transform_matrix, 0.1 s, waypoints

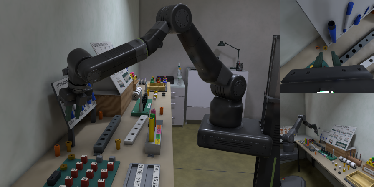R 593 450 150, 33 -14 -93, -34 -94 2, 28. Base. Camera 54 1136 437, 35 -91 -23, -93 -36 0
matrix: 0.878 -0.341 0.335 0.593 -0.310 -0.940 -0.145 0.450 0.364 0.024 -0.931 0.150; gripper: 0.028
base: 0.000 0.000 0.000

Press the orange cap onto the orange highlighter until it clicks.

matrix: 0.847 -0.392 0.358 0.629 -0.357 -0.920 -0.163 0.482 0.393 0.011 -0.919 0.135
